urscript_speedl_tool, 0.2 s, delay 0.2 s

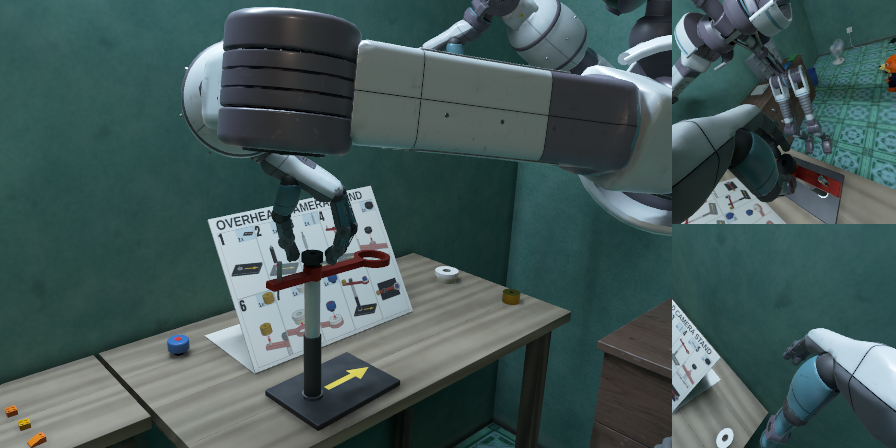R 243 160 1511, 0 100 0, -86 0 51, 119, tips 21 -14 152, 34 130 154, 9 130 155. L -33 349 943, 0 100 -2, -100 0 0, 40, tips 21 -27 153, 34 -88 154, 9 -86 154. Camera 627, 0 31 95, 100 -1 0

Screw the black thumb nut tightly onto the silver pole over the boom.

speedl(in_tool([0.000, 0.000, 0.000, 0.00, 0.00, 0.00]), a=5) # right
rq_move(0) # right
set_thumb([0.000, 0.000, 0.000]) # right
set_index([0.000, 0.000, 0.000]) # right
set_middle([0.000, 0.000, 0.000]) # right
speedl(in_tool([0.000, -0.003, 0.000, 0.03, -0.01, -1.94]), a=5) # left
rq_move(158) # left
set_thumb([0.002, -0.011, 0.001]) # left
set_index([0.000, 0.000, 0.000]) # left
set_middle([0.000, 0.006, 0.000]) # left
